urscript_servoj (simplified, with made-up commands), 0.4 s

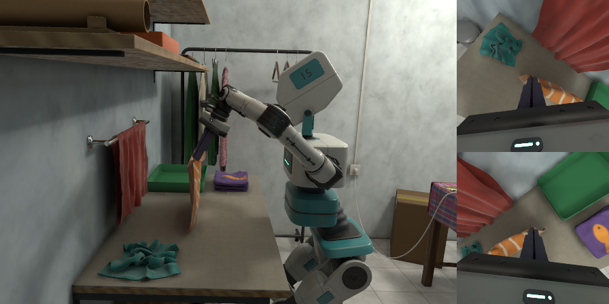R joints 135 53 -102 98 -79 91 86, 514 -286 1050, 45 0 -89, -60 -74 -30, 2. L joints 133 27 -100 93 -76 87 106, 514 103 1048, 46 0 -89, 59 -75 31, 2. Torso joints 202. Base. Camera 397 1457 1349, 0 -98 -20, -100 0 3
right: servoj([2.3613, 0.9248, -1.7831, 1.7017, -1.3780, 1.5918, 1.4933])
right: rq_move(251)
left: servoj([2.3287, 0.4730, -1.7419, 1.6191, -1.3200, 1.5188, 1.8451])
left: rq_move(250)
set_torso([0.202])
set_base([0.000, 0.000, 0.0000])

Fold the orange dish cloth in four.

right: servoj([2.4188, 0.9841, -1.7455, 1.8057, -1.3099, 1.6901, 1.5500])
right: rq_move(245)
left: servoj([2.3856, 0.5168, -1.7004, 1.7307, -1.2399, 1.5789, 1.9281])
left: rq_move(255)
set_base([0.000, 0.000, 0.0001])
